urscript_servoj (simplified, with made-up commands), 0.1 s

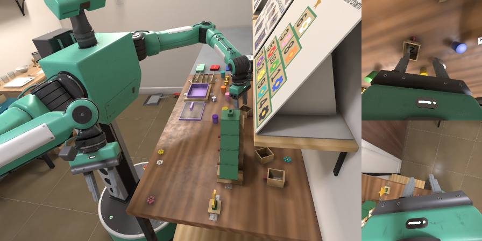R joints 117 83 -104 139 -102 105 -72, 408 -426 247, 24 -35 -91, -84 -55 -1, 40. L joints 84 53 -95 104 82 -79 34, 585 282 72, 6 -1 -100, -31 -95 0, 64. Torso joints 606. Base. Camera 781 -629 697, -41 69 -59, 90 41 -14
right: servoj([2.0402, 1.4541, -1.8075, 2.4197, -1.7853, 1.8266, -1.2540])
right: rq_move(163)
left: servoj([1.4627, 0.9256, -1.6494, 1.8076, 1.4309, -1.3774, 0.5862])
left: rq_move(106)
set_torso([0.606])
set_base([0.000, 0.000, 0.0000])

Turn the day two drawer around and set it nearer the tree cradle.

right: servoj([2.0403, 1.4549, -1.8077, 2.4196, -1.7857, 1.8266, -1.2548])
left: servoj([1.4522, 0.9300, -1.6498, 1.7282, 1.4582, -1.3945, 0.4605])
set_base([0.000, 0.000, 0.0001])
